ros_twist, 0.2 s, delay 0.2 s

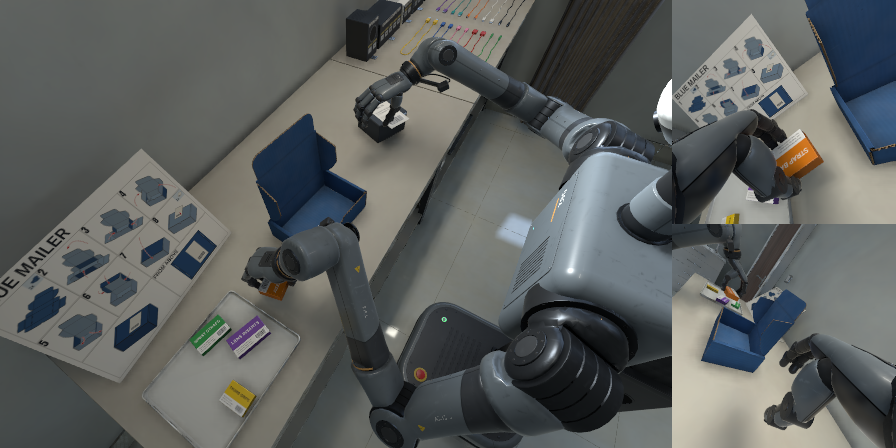R 582 -260 957, 20 31 -93, 53 76 37, 62, tips 17 8 124, 27 86 125, 6 87 125, -16 86 121. L 553 247 911, -1 1 -100, -98 -20 1, 47, tips 17 -15 124, 26 -78 125, 6 -78 125, -15 -78 121. Base. Camera 270 418 1565, 31 -45 -84, -85 -52 -4

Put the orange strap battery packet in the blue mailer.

right_twist: {linear: {x: 0.000, y: 0.000, z: 0.000}, angular: {x: 0.00, y: 0.00, z: 0.00}}
right_gripper: {position: 0.063}
right_thumb: {thumb_x: 0.000, thumb_y: 0.000, thumb_z: 0.000}
right_index: {index_x: 0.000, index_y: 0.000, index_z: 0.000}
right_middle: {middle_x: 0.000, middle_y: 0.000, middle_z: 0.000}
right_ring: {ring_x: 0.000, ring_y: 0.000, ring_z: 0.000}
left_twist: {linear: {x: -0.034, y: -0.278, z: 0.003}, angular: {x: -0.01, y: 0.01, z: -0.28}}
left_gripper: {position: 0.032}
left_thumb: {thumb_x: 0.000, thumb_y: 0.000, thumb_z: 0.000}
left_index: {index_x: 0.000, index_y: 0.000, index_z: 0.000}
left_middle: {middle_x: 0.000, middle_y: 0.000, middle_z: 0.000}
left_ring: {ring_x: 0.000, ring_y: 0.000, ring_z: 0.000}
cmd_vel: {linear: {x: 0.000, y: 0.000}, angular: {z: 0.00}}
